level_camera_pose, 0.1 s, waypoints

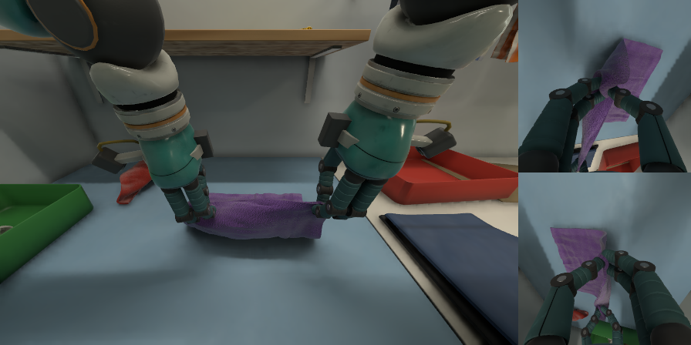R 97 162 201, -11 96 25, 0 25 -97, 0, tips 0 -8 147, 12 4 147, -12 4 148. L -92 184 222, 6 96 28, -17 -26 95, 0, tips 0 11 146, 12 -7 146, -12 -5 148. Base. Head 0 29. Camera 289, 0 48 88, 100 0 0
R524540300489596525500525403000t500500500i500500500m500500500 L477546306506596528483474595000t500500500i500500500m500500500 B500500500 E500500

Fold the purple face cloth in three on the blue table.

R525542298489597521500521402000t500511495i500493497m500489495 L477548304506595529483472595000t500490496i500506498m500509496
